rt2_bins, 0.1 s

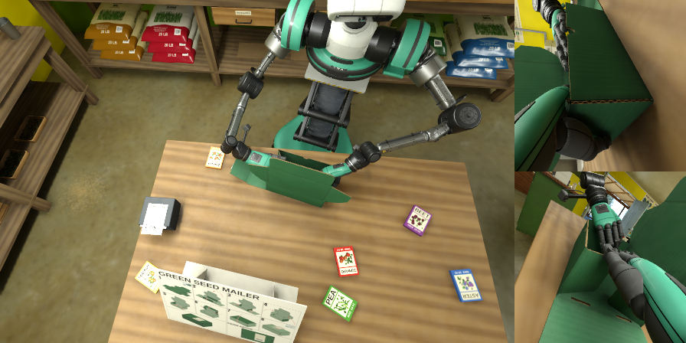R 546 -118 795, -7 47 -88, 11 88 46, 27, tips 51 105 75, 26 141 101, 4 153 102, -17 145 97, -40 122 86. L 570 107 811, 66 6 -75, -17 98 -7, 7, tips 13 -34 125, 20 -54 124, 4 -57 124, -13 -59 122, -27 -60 109. Base. Camera 975 16 1778, -36 -18 -91, -37 93 -4

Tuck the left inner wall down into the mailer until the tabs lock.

0 128 128 128 128 128 128 181 127 128 128 128 128 128 128 128 128 128 128 128 128 128 128 128 128 128 128 128 128 254 127 128 128 128 128 128 128 128 128 128 128 128 128 128 128 128 128 128
